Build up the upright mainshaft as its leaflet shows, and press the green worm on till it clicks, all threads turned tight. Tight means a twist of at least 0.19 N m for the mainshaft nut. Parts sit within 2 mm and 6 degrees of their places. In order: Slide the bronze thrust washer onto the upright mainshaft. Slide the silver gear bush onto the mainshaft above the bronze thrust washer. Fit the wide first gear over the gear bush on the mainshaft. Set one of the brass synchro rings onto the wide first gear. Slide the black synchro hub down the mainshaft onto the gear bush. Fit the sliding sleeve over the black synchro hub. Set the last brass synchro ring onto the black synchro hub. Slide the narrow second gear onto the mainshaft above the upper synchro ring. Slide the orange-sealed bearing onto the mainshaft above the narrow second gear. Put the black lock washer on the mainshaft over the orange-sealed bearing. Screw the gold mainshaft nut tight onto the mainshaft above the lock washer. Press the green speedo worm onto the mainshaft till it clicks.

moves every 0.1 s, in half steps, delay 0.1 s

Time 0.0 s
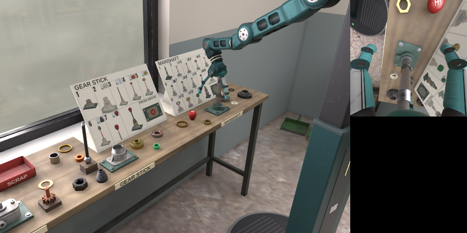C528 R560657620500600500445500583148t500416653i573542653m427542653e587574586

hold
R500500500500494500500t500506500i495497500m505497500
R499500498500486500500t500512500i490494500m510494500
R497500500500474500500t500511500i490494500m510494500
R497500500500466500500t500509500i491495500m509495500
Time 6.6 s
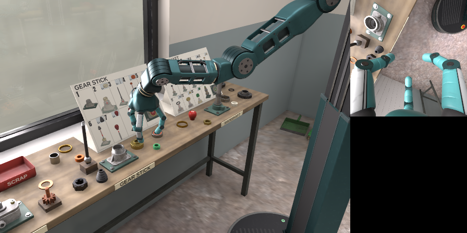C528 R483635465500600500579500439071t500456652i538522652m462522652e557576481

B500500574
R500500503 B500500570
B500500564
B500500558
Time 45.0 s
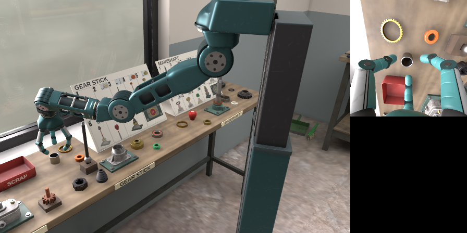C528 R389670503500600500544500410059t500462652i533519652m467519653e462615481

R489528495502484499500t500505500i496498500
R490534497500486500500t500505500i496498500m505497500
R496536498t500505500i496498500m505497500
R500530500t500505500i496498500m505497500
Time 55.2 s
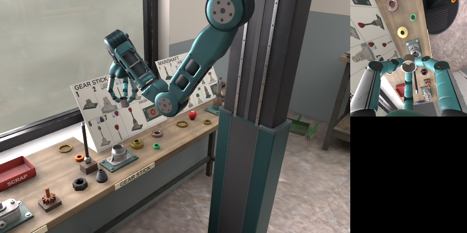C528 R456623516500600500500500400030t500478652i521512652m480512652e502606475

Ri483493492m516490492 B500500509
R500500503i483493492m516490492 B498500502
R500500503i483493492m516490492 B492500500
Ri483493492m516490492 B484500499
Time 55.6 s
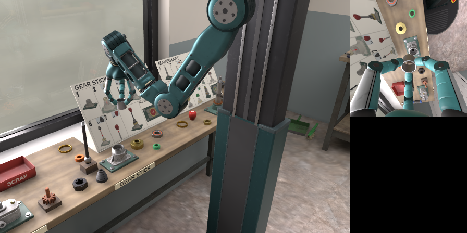C528 R455623514500600500503500400030t500478652i521512652m480512652e503606475

Ri483493492m516490492 B476500499
Ri483493492m516490492 B468500499
Ri483493492m516490492 B461500500
Ri483493492m516490492 B455500500
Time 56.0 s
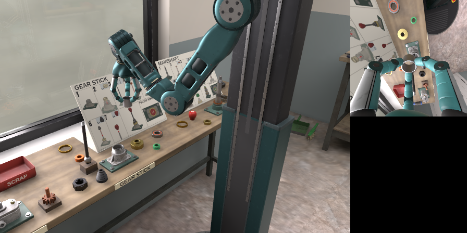C528 R462623522500600500503500400030t500478652i521512652m480512652e512606484

Ri483493492m516490492 B449500500
Ri483493492m516490492 B443500499
Ri483493492m516490492 B438500499
Ri483493492m516490492 B434500499
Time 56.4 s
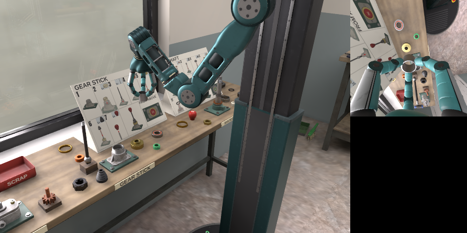C528 R478623538500600500502500400030t500478652i521512652m480512652e528606500

Ri483493492m516490492 B431500499
Ri483493492m516490492 B428500499
Ri483493492m516490492 B426500500
Ri483493492m516490492 B426500500
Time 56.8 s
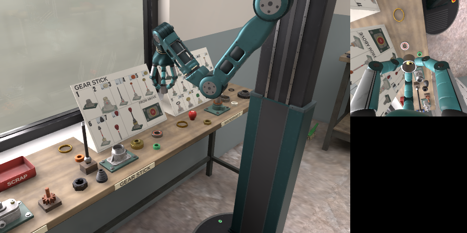C528 R499623559500600500502500400030t500478652i521512652m480512652e549606522

Ri483493492m516490492 B426500499
Ri483493492m516489492 B426500499
Ri483493492m516489492 B427500499
Ri483493492m516489492 B430500500
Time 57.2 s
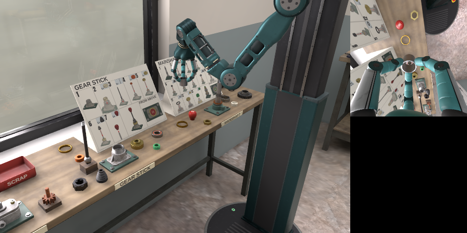C528 R521623582500600500502500400030t500478652i521512652m480512652e571606544

Ri483493492m516489492 B433500500
Ri483493492m516489492 B437500500
Ri483493492m516489492 B442500499
Ri483493492m516489492 B447500499
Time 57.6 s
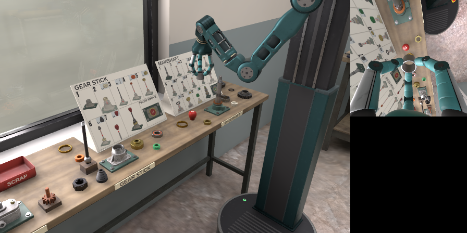C528 R541623601500600500502500400030t500478652i521512652m480512652e590606563

Ri483493492m516489492 B453500499
Ri483493492m516489492 B460500500
Ri483493492m516489492 B467500500
Ri483493492m516489492 B474500500
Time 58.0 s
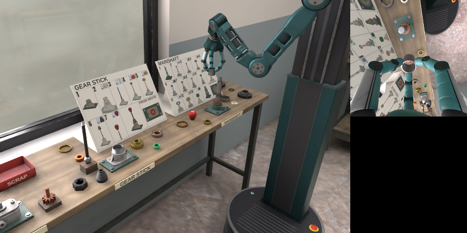C528 R554623615499600499502499400030t500478652i521512652m480512652e602606575

Ri483493493m516489492 B481500500
Rt499512495i483493493m516489492 B489500500
Rt499512495i483493493m516489492
Rt499512495i483493492m516489492
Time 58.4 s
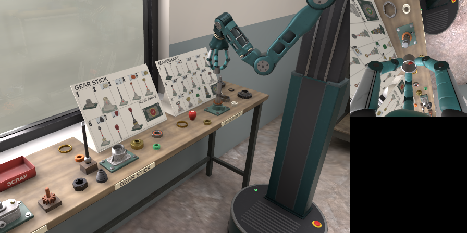C528 R559623620499600499502500400030t500478652i521512652m480512652e606606579

Rt499512495i483493492m516489492
Rt499512495i483493492m516489492
Rt499512495i483493492m516489492
Rt499512495i483493492m516489492
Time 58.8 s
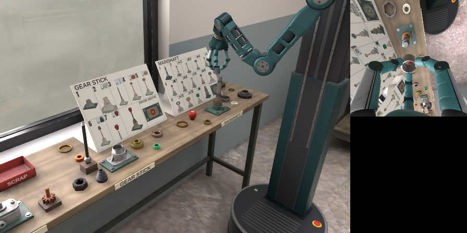C528 R559623619500600500502500400030t500478652i521512652m480512652e606606579

Rt499512495i483493492m516489492
Rt499512495i483493492m516489492
Rt499512495i483494492m516489492
Rt499512495i483494492m516489492
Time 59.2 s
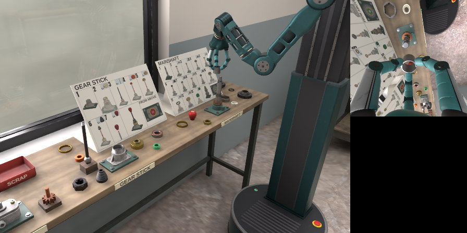C528 R559623619500600500502500400030t500478652i521512652m480512652e606606579

Rt499512495i483494493m516489492
Rt499512495i483494493m516489492
Rt499512495i483494493m516489492
Rt499512495i483494493m516489492
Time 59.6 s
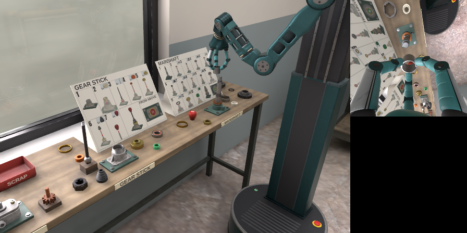C528 R559623619500600500502500400030t500478652i521512652m480512652e606606579

Rt499512495i483494493m516489492
Rt499512495i483494493m516489492
Rt499512495i483494492m516489492
Rt499512495i483494492m517489492
Rt499512495i483494493m517489492
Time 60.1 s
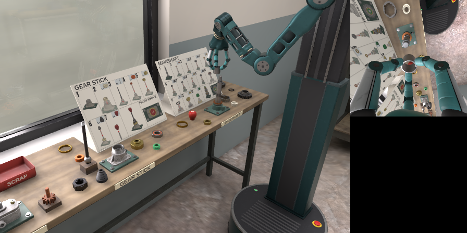C528 R559623619500600500502500400030t500478652i521512652m480512652e606606579

R501500502t499512495i483494493m517489492
R511508512t499512495i483494493m517489492
R526520526t499512495i483494492m517489491
R532534531t499512495i483494492m517489491
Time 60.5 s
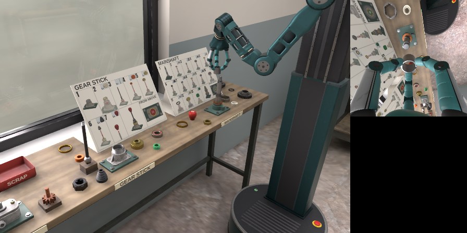C528 R561625622500600500502500400030t500478652i521512652m480511653e608607579

R527542527t499512495i483494492m517489491
R515554517t499512495i483494493m517489491
R505562506t499512495i483494493m517489491
R500568500502500499500t499512495i483494493m517489491
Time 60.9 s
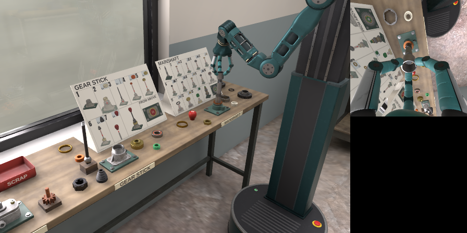C528 R565636626500600499502499400030t500478652i521512652m480511653e615610578

R500572497t499512495i483494493m517489491
R500568500t499512495i483494493m517489491
R500560500t499512495i483494493m517489491
R500546500t499512495i483494493m517489491
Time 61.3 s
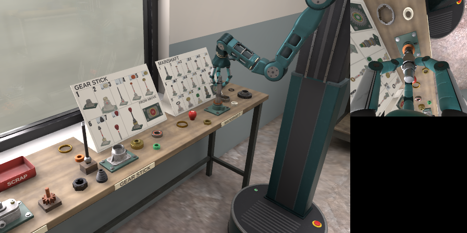C528 R565650626500600500502500400030t500478652i521512652m480511653e619612575

R502534499t499512495i483494493m517489491
R500528500t499512495i483494493m517489491
R500528500t499512495i483494493m517489491
R502526499t499512495i483494493m517489491
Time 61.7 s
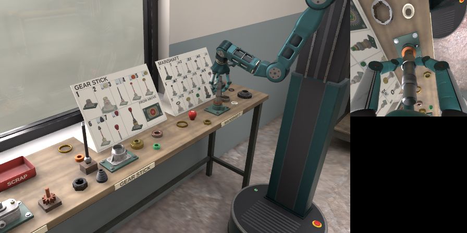C528 R565657626500600500502500400030t500478652i521512652m480511653e620612574

R502526499t499512495i483494493m517489491
R500518500t499512495i483494493m517489491
Rt499512495i483494493m517489491
Rt499512495i483494493m517489491
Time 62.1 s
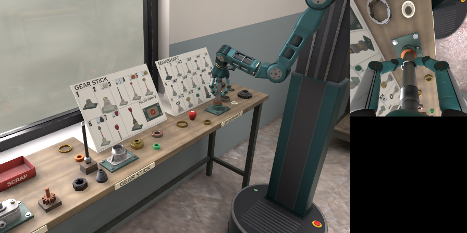C528 R565661626500600500502500400030t500478652i521512652m480511653e621613574

Rt499512495i483494493m517489491
Rt499510496i485495494m515490493
Rt500504499i494498498m506496498
R499498498t500499500i501500500m499500500
R499496498
R500496500t500499500i501501500m499501500
R500492500t500498500i502501500m498501500
R500488500t500496500i504502500m496502500
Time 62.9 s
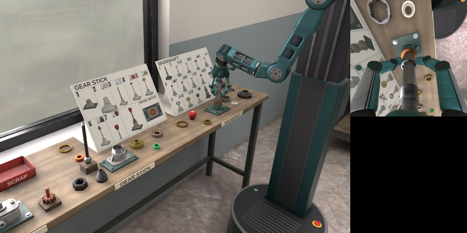C528 R565660626500600500502500400035t500475653i523514652m478512653e621613574

R500468500t500490500i509505500m490506499
R502446499t500486500i513507500m487508499
R500418500t500483500i515509500m485509499
R501400502500500500500t500482500i516509500m484509500
